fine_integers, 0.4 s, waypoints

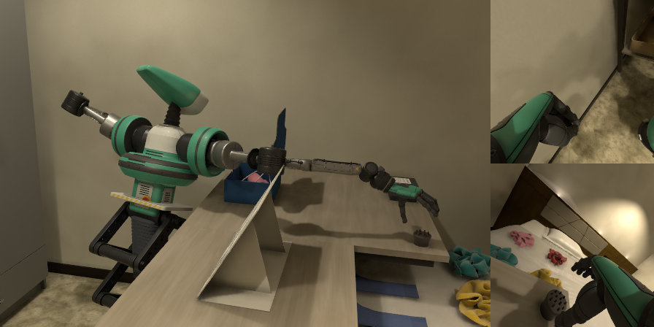R 213 -981 897, 6 -44 -90, 13 -89 44, 87, tips 15 -5 125, 21 97 126, 4 98 126, -13 98 121, -27 98 106. L 346 388 759, -29 0 -96, -96 -1 29, 0, tips 14 -42 123, 22 -51 126, 4 -50 126, -12 -51 122, -27 -53 109. Base. Camera -1346 -1222 1462, 83 49 -27, 52 -85 3
21300,-98138,89685,26792,1906,343,8725,1469,-453,12452,2107,9750,12569,379,9794,12559,-1291,9817,12137,-2744,9758,10583,34580,38809,75853,20695,-20533,-3131,0,1361,-4227,12283,2169,-5062,12574,351,-4981,12580,-1208,-5074,12190,-2724,-5306,10913,0,0,0

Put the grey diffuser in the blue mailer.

21293,-98851,85708,26917,1919,351,7333,1482,928,12602,2104,9162,12672,381,9401,12559,-1290,9725,12137,-2752,9701,10565,34585,38792,75833,20695,-20532,-3141,0,1541,-4425,12266,2092,-4830,12467,364,-4890,12534,-1209,-5069,12192,-2725,-5301,10914,-5,2,0
